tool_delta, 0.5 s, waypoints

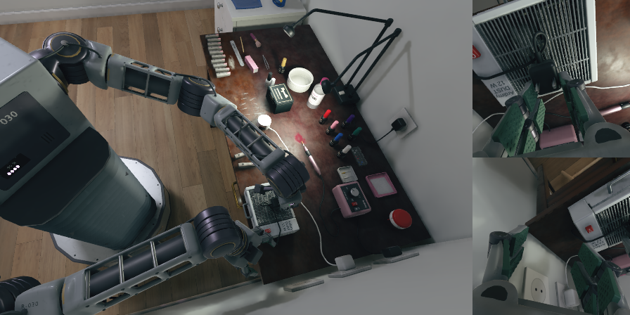R 100 671 57, 46 88 -9, 56 -22 80, 75. L 202 707 217, 24 97 7, -25 -1 97, 33. Camera 1549, 6 89 45, 100 -7 0

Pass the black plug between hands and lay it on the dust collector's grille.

R500500500500500500499 L500501500500499500525
